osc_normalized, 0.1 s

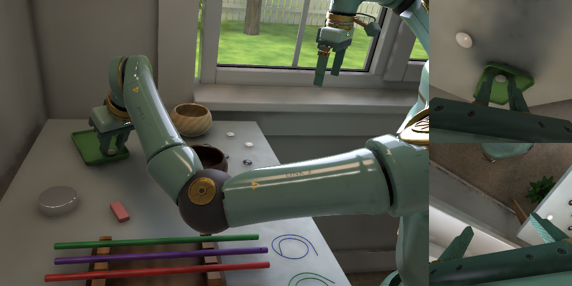R 450 -152 175, 0 0 -100, 0 100 0, 110. L 751 296 27, 43 -8 -90, 18 98 0, 29. Camera 177 749 437, 49 -73 -48, -80 -59 8

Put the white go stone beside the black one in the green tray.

[0.000, 0.000, 0.000, 0.000, 0.000, 0.000, -1.00, -0.045, -0.036, 0.062, 0.007, 0.086, 0.032, 0.48]
